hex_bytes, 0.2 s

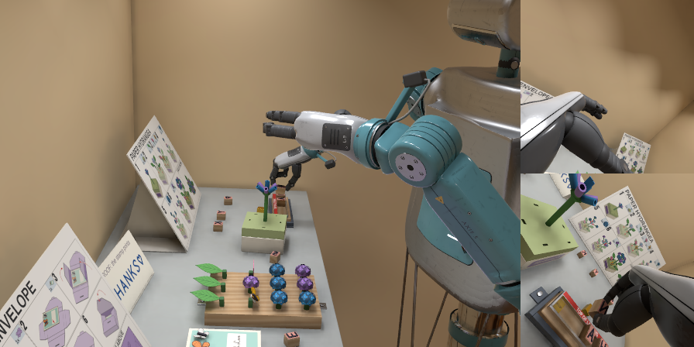R 90 597 1636, -14 96 26, -99 -13 -5, 10, tips 15 30 124, 15 65 125, 6 44 63. L 85 207 862, -10 13 99, 99 -1 10, 96, tips 15 12 123, 21 -106 124, 4 -106 125. Base. Camera 705, 1 32 95, 100 -4 0

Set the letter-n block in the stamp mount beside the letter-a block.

7E779F94D80980C85BFFF800800800800800800800800800800800800800800800000800800800800800800800800800800800800
